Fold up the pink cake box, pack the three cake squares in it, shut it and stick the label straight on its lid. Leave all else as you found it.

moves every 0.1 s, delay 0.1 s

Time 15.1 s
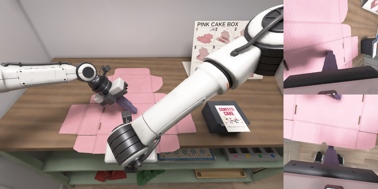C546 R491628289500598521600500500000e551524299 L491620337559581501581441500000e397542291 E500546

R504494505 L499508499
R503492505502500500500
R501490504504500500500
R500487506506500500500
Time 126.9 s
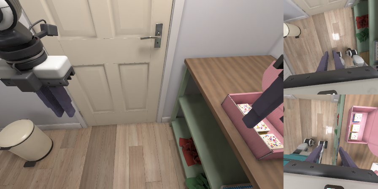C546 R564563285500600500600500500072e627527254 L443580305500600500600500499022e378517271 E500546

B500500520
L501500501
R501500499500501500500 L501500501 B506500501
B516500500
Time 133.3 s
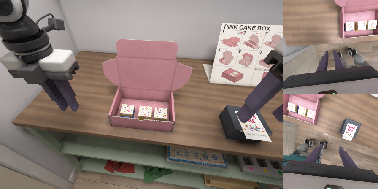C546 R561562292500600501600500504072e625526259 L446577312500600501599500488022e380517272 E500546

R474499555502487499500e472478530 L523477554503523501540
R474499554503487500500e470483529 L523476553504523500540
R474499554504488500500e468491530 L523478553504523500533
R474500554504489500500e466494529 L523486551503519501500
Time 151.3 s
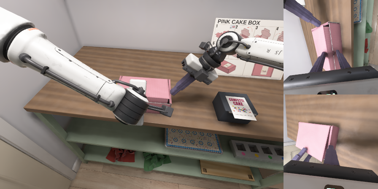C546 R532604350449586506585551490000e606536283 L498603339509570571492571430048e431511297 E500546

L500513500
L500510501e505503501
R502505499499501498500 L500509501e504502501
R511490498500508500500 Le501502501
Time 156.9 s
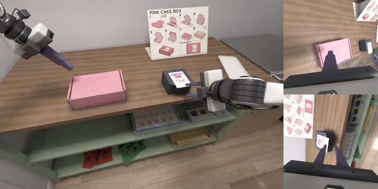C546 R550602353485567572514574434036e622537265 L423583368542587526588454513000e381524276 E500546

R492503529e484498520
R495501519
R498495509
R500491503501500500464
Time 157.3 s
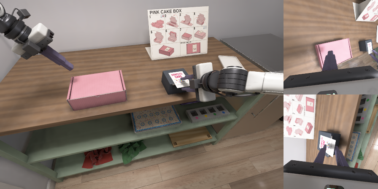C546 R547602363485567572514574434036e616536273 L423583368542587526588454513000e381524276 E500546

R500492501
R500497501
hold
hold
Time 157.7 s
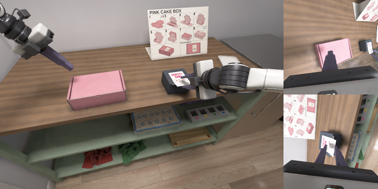C546 R547600363485567573514574434032e616535273 L423583368542587526588454513000e381524276 E500546

hold
hold
hold
R500502499
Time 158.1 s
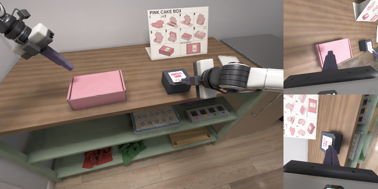C546 R547599364485566574514575435000e616535273 L423583368542587526588454513000e381524276 E500546

R499495501
R499485502
R499474504
R499470502501500501500
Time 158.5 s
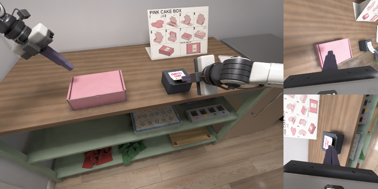C546 R546594365485567573514574435000e616533273 L423583368542587526588454513000e381524276 E500546

R501466494503500501500e508486489
R499464485505500501500
R477472486505500501500
R452485491504500501500
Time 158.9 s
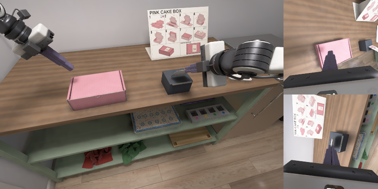C546 R545580361484563576513578439000e618528269 L423583368542587526588454513000e381524276 E500546

R436495498504500501500e461495539
R432500501503500501500e451496542
R432500501503499500500e446499539
R432500501503499500500e442501534
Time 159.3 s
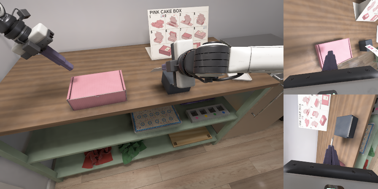C546 R518578360483559579512581443000e603526283 L423583368542587526588454513000e381524276 E500546

R432501502503499501500e440503528
R432501502503499501500e439504522
R432499502503499501500e438505516
R432500501503499501500e437506510
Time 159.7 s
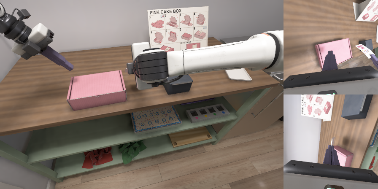C546 R492578361482555581512583446000e577527296 L423583368542587526588454513000e381524276 E500546

R433501502503499501500
R435501502503499501500
R446509501503499501500
R462516501
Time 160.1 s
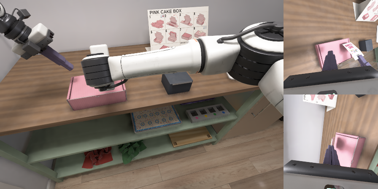C546 R459579362481552583512586450000e549530299 L423583368542587526588454513000e381524276 E500546

R481513502
hold
hold
R501500500
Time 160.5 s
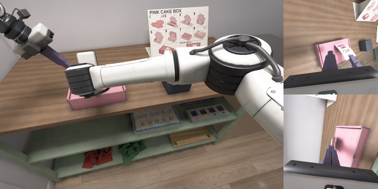C546 R451583363480551584511586451000e538534297 L423583368542587526588454513000e381524276 E500546

R500501500 L503501501
R499506502501500500500 L516507507
R499511502 L531514513
R501514497500501500500 L538518516500501500500
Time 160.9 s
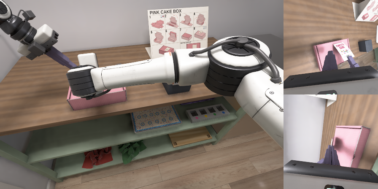C546 R451584363480550584512587451000e538535298 L428585370542587526588454513000e382525278 E500546

R503514492 L537518516
R502517490 L533518512e519505516
R502518491 L528519509e517504514
R502518493 L524520506
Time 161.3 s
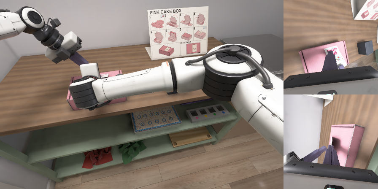C546 R452591360481550585511587451000e537538297 L443593375542587525588454512000e392528286 E500546

R502517494 L519519504
R501515496 L511511502
R501513497 L503504501
R500507499 L500505500
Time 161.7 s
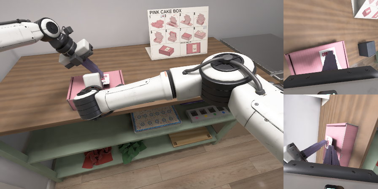C546 R453598358481550585511587451000e537542297 L450600377542587526588454512000e396530289 E500546

R500502499500500500518 L499510500
R500497499 L500508500
R500496500
R500497500
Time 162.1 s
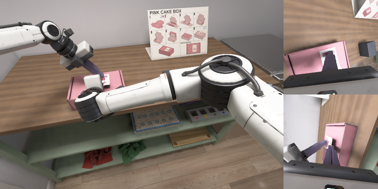C546 R453599358481549585511587452000e537543297 L450601377543587526588453512000e396532290 E500546

R501498497
R505493486
R512485475 L499504500
R520472481 L500499497
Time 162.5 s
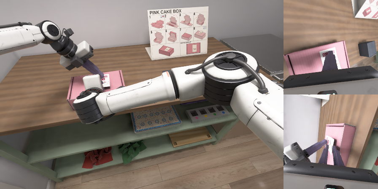C546 R454596353481550585511587452018e538542298 L450601377543587526587453512000e396532290 E500546

R525462491499500500532 L501494492
R528455497 L504494482
R528455499 L506497476
R517472500 L505505482e489495491
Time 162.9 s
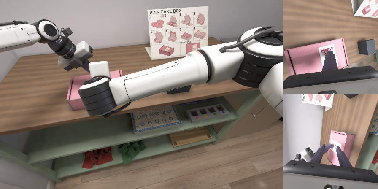C546 R465579349480550584511586451050e550532299 L451600371542587526588454512000e393530287 E500546

R506490501 L502512492e497500498
L500509498
R500500501 L500503499
L500498496
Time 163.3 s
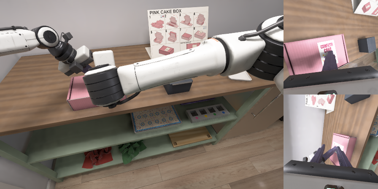C546 R468575349480550584511586451050e555528299 L452602368543587526588453512000e390529285 E500546

L501493492
L504493484
L506498477
L504506482
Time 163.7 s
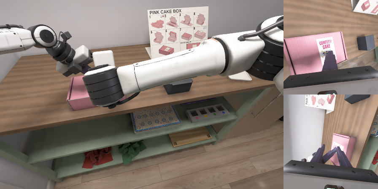C546 R468575349481550584511586451050e555528299 L453600363542587526588454512000e387527283 E500546

L502511491
L501509497
L500501499
L496485497e498491496
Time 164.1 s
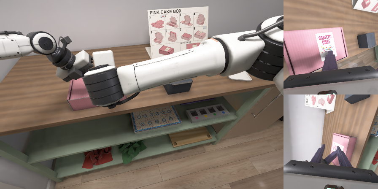C546 R468575349481550584511586451050e555528299 L454602359542587526588453512000e385527281 E500546

L489468495499500500540e493486490
L478461492500500500540e486486482
L470467487500500500540
L466472486500500500540
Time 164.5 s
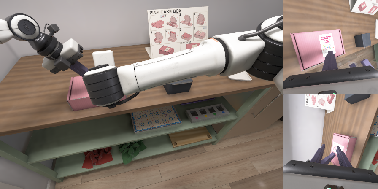C546 R468575349481550584511586451050e555528299 L449591357542587526588454513000e381522276 E500546

L465472486500501500540
L465472485499501500527
L467474486
L479485492
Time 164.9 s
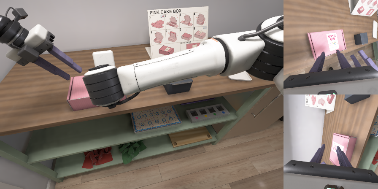C546 R468575349481550584511586451050e555528299 L432577350543587526588453512050e373521265 E500546

L493495498
hold
hold
hold
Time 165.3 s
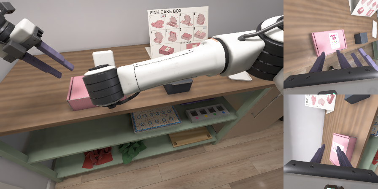C546 R468575349481550584511586451050e555528299 L428575349542587525588454512050e371521262 E500546

hold
L500500499
hold
L500500499
hold
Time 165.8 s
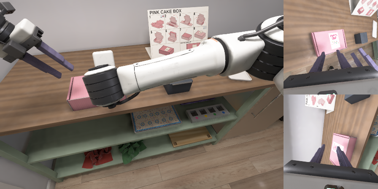C546 R468575349481550584511586451050e555528299 L428575348542587525588454512050e371522262 E500546

hold
hold
hold
hold
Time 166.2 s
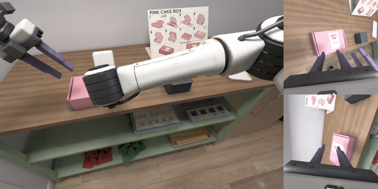C546 R468575349481550584511586451050e555528299 L428575348542587525588454512050e371522262 E500546

hold
hold
hold
hold
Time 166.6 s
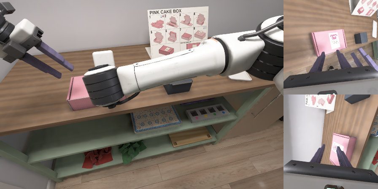C546 R468575349481550584511586451050e555528299 L428575348542587525588454512050e371522262 E500546

done
